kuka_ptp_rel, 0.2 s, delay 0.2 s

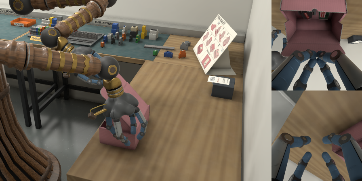R joints 41 102 -109 89 89 -59 -40, 840 -253 976, 30 1 -95, 0 100 1, 51, tips 0 -35 179, 35 0 179, 0 35 179, -35 0 179. L joints 15 98 -101 125 40 -101 69, 667 -61 1095, 83 6 -56, -44 68 -59, 6, tips 0 13 179, 12 0 179, 0 -13 179, -13 0 179. Torso joints 315. Base. Camera 1129 -1170 1707, -25 84 -49, 95 30 2

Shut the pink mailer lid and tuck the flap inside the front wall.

R: PTP_REL {A1 -4.45, A2 -1.64, A3 0.51, A4 -6.27, A5 1.10, A6 -3.34, A7 -9.13}
R: GRIP(55.1)
L: PTP_REL {A1 -0.08, A2 0.00, A3 -0.01, A4 0.00, A5 0.01, A6 -0.08, A7 0.03}
L: GRIP(2.3)
